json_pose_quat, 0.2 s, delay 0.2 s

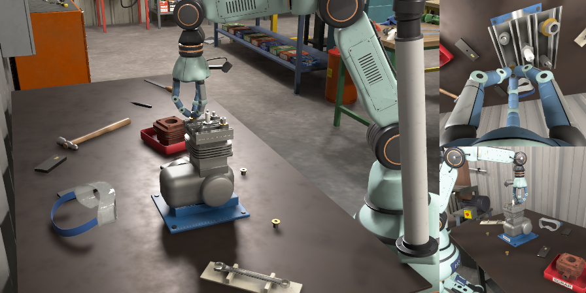R 461 135 265, 0 0 -100, 4 100 0, 7, tips 0 -11 145, 11 4 145, -9 7 145. Base. Camera -22 1242 711, 32 -86 -41, -94 -34 0
{"arm": {"position": [0.461, 0.135, 0.265], "rotation": [0.000, -0.019, -1.000, 0.001], "gripper": 0.007, "thumb": [0.000, -0.011, 0.145], "index": [0.011, 0.004, 0.145], "middle": [-0.009, 0.007, 0.145]}, "base": [0.000, 0.000, 0.000]}

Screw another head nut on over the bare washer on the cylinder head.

{"arm": {"position": [0.460, 0.134, 0.266], "rotation": [-0.002, -0.477, -0.879, 0.001], "gripper": 0.009, "thumb": [0.000, 0.006, 0.135], "index": [-0.015, -0.007, 0.127], "middle": [0.013, -0.009, 0.127]}}
